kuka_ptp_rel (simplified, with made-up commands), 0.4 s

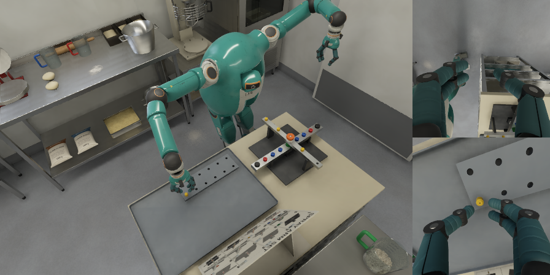R joints 52 107 -67 74 117 -72 -88, 333 -666 70, 1 4 -100, 38 92 4, 22, tips 0 -20 145, 12 19 146, -12 19 147. L joints 75 103 -46 120 -68 97 33, 340 369 221, 1 0 -100, 99 -14 1, 40, tips 0 29 146, 12 -29 146, -12 -28 146. Torso joints 476. Base. Camera 892 -880 1099, -53 36 -76, 65 75 -10

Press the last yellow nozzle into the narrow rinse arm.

R: PTP_REL {A1 -0.13, A2 -0.37, A3 -0.08, A4 -0.80, A5 0.10, A6 0.01, A7 -0.54}
R: GRIP(22.3)
L: PTP_REL {A1 0.04, A2 -0.06, A3 0.01, A4 0.02, A5 -0.01, A6 0.04, A7 0.08}
L: GRIP(40.3)
